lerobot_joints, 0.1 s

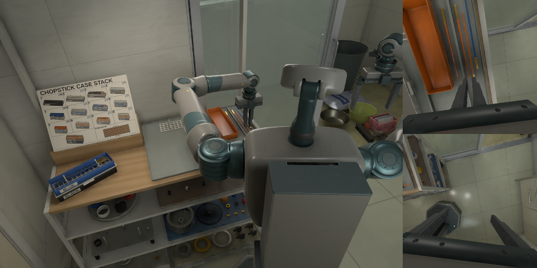R joints 133 65 -112 117 -66 98 -129, 470 -380 277, 0 0 -100, 0 -100 0, 128. L joints 93 25 -99 90 -87 83 83, 645 105 62, -1 1 -100, 31 -95 -1, 13. Torso joints 650. Base. Camera -570 186 951, 78 11 -61, 8 -99 -7
{"right_j1.pos": 133.3, "right_j2.pos": 65.0, "right_j3.pos": -111.9, "right_j4.pos": 117.3, "right_j5.pos": -66.5, "right_j6.pos": 97.9, "right_j7.pos": -129.5, "right_grip.pos": 100, "left_j1.pos": 93.5, "left_j2.pos": 25.2, "left_j3.pos": -98.7, "left_j4.pos": 90.4, "left_j5.pos": -86.7, "left_j6.pos": 83.3, "left_j7.pos": 82.8, "left_grip.pos": 10, "t1.pos": 649.9, "forward.pos": 0.0, "left.pos": 0.0, "turn_left.pos": 0.0}

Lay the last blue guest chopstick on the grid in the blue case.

{"right_j1.pos": 133.1, "right_j2.pos": 65.1, "right_j3.pos": -112.0, "right_j4.pos": 117.7, "right_j5.pos": -66.7, "right_j6.pos": 97.5, "right_j7.pos": -129.3, "right_grip.pos": 100, "left_j1.pos": 91.2, "left_j2.pos": 21.7, "left_j3.pos": -99.2, "left_j4.pos": 86.5, "left_j5.pos": -88.5, "left_j6.pos": 81.2, "left_j7.pos": 84.4, "left_grip.pos": 10, "t1.pos": 653.2, "forward.pos": -0.1, "left.pos": 0.1, "turn_left.pos": 0.0}
